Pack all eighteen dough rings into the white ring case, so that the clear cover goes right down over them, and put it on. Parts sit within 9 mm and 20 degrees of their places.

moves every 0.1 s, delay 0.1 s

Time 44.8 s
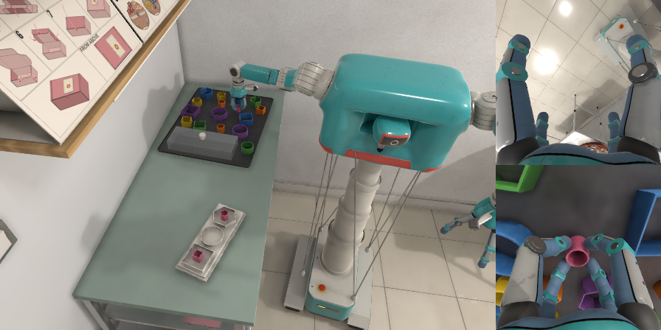C545 R490760629500600500435500424029t500479623i518500624m500522623r478500624e547694584 L641677369500600500404500528126t500573623i573500623m500427623r427500623e707640394

R500481501t500508497i491500495m500489496r512500495
R500468501t500512495i486500492m500484492r518500492
R500459497i485500492
R498459482
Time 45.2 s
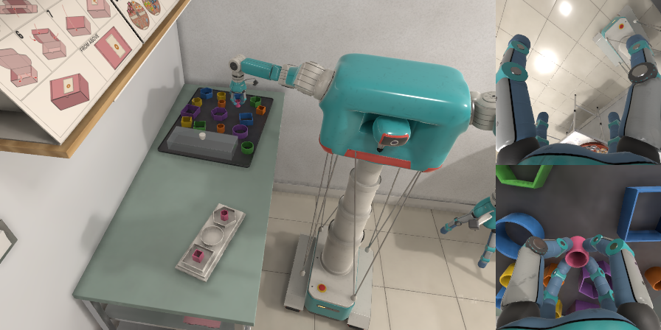C545 R490750629500600500435500424023t500482622i516500622m500518622r480500623e549692586 L641677369500600500404500528126t500573623i573500623m500427623r427500623e707640394

R497467466i486500493m500487494e517502500
R495481454e514511495
R494492448r517500492e511515492
R494497446e507517490
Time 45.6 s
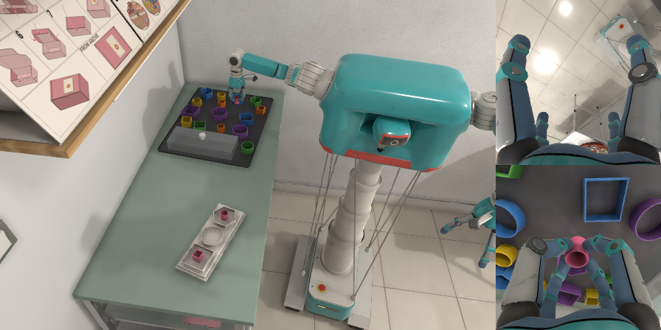C545 R489738613500600500435500424022t500482622i516500622m500518622r480500623e556692587 L641677369500600500404500528126t500573623i573500623m500427623r427500623e707640394

R495499446e503518489
R495500446
R494499445
R494499445
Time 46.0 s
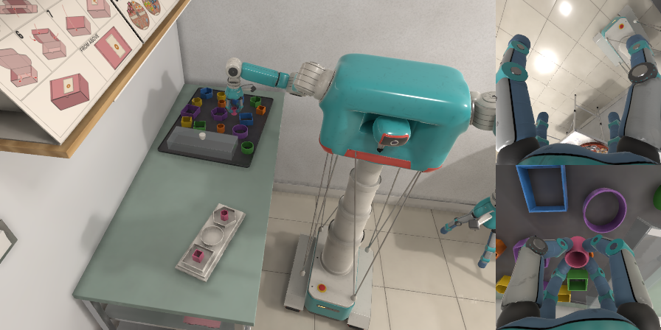C545 R487738589500600500435500424022t500482622i516500622m500518622r480500623e558699582 L641677369500600500404500528126t500573623i573500623m500427623r427500623e707640394

R494499447e490510492
R494499447e488504497
R495499446e485498501
R495499446e480495502
